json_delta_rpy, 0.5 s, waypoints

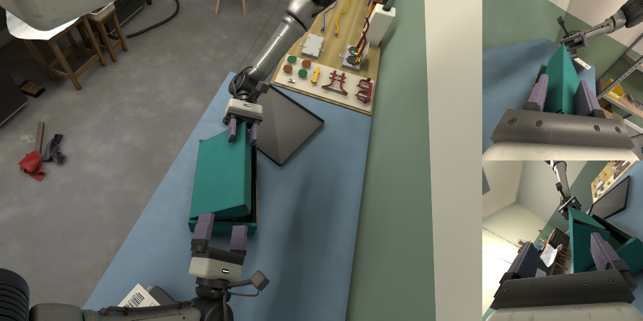R 264 -88 188, -47 87 12, 60 42 -68, 88. L 155 129 182, 56 -83 -5, -80 -56 23, 48. Base. Camera 358 -226 723, -26 46 -85, 80 59 8

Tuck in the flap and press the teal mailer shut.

{"right": {"position": {"x": -15.7, "y": -39.4, "z": 47.4}, "rotation": {"roll": -1.0, "pitch": 11.3, "yaw": -20.0}, "grip": 0.84}, "left": {"position": {"x": 19.8, "y": 14.5, "z": -46.4}, "rotation": {"roll": -11.3, "pitch": 15.9, "yaw": -1.5}, "grip": 0.48}}
